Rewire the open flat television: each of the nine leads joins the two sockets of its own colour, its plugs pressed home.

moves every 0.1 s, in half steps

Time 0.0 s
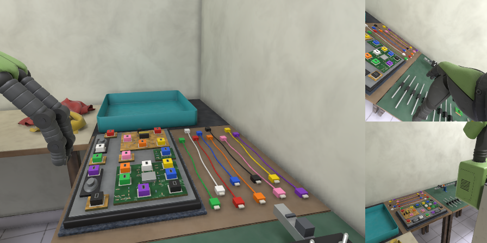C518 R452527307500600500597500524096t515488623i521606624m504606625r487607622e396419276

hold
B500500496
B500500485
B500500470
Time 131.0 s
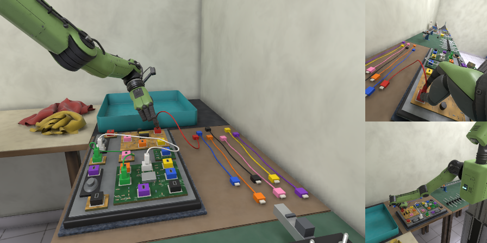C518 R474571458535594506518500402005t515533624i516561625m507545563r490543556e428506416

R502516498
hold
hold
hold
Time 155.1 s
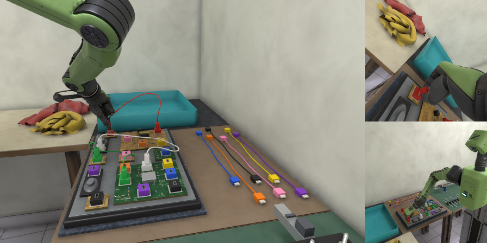C518 R432570454532594509482497598006t513532624i516562626m507545563r490543556e463491374

hold
hold
hold
hold
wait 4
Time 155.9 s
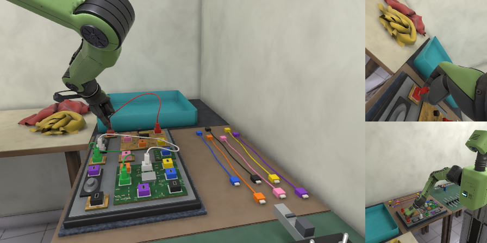C518 R432570454532594509482497598006t513532624i516562626m507545563r490543556e463491374

hold
hold
hold
hold
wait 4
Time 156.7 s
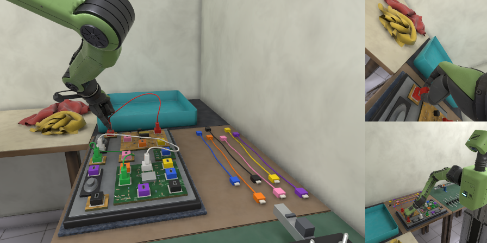C518 R432570454532594509482497598006t513532624i516562626m507545563r490543556e463491374

hold
hold
hold
hold
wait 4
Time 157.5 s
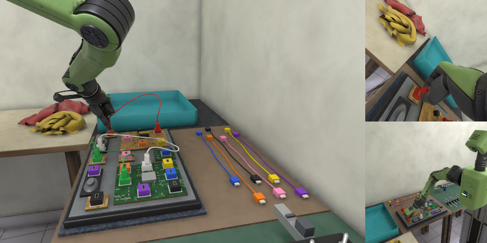C518 R432570454532594509482497598006t513532624i516562626m507545563r490543556e463491374

hold
hold
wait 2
Rt502512497i501488496
Rt503515496i502484495
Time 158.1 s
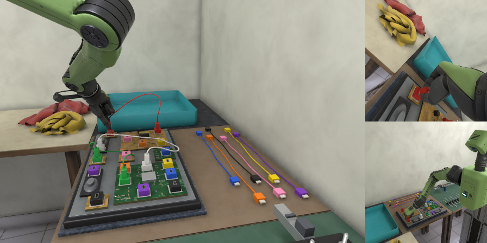C518 R432570454532594509482497598006t513532624i516562626m507545563r490543556e463491374

Rt503516496
R500500500500496502500t503516495
R502500502500494502500
R501500504502504500500
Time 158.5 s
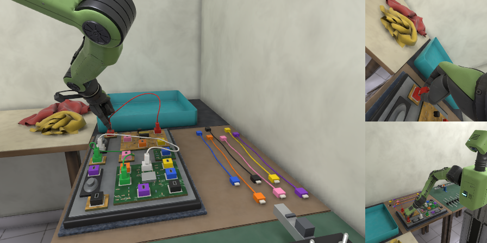C518 R432570454531595510480497598006t514533624i516562626m507545563r490543556e463489375

R500500502502514500500
R503500496501512508500t503518495i503482494
R509502495499504516500t503516495i502484494
R509502495496492513500
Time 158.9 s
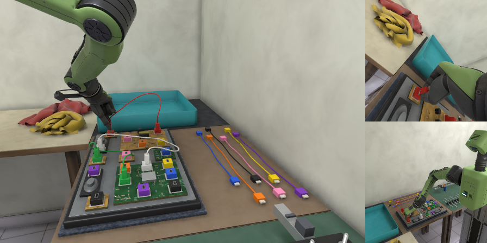C518 R433570453526596508487496599006t514533625i516562626m507545563r490543556e464486376

R505502497495484505500
R500502500499486494500
R499502504503494484500t503519493i503480493
R495502503503500482500t503522492i504478492
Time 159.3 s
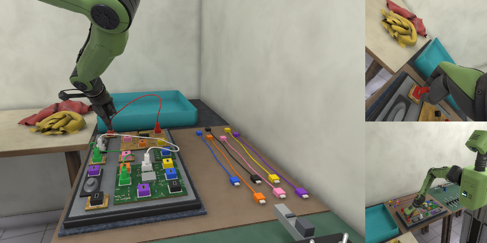C518 R433571454528596509479497598006t514533625i515562625m507545563r490543556e465484378

R491502503502502486500t504525490i505475490
R500502502501510508500t504528489i505472488
R508502501499516528500t505531487i506470486
R505504497499508508500t503523491i504476491m500500499r500500499
